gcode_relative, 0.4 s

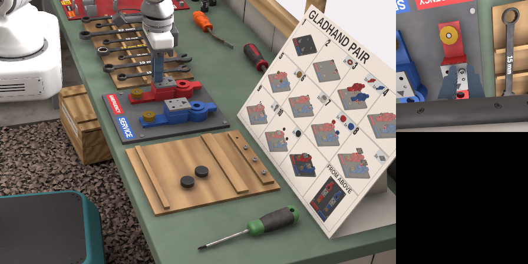R 391 -213 67, 1 0 -100, -8 100 0, 14. Base. Camera 193 -1447 775, 20 80 -57, 98 -20 5

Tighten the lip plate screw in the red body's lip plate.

G91 G1 X0.2 Y-0.1 Z-0.3 A-0.2 B0.2 C50.3 S14.4
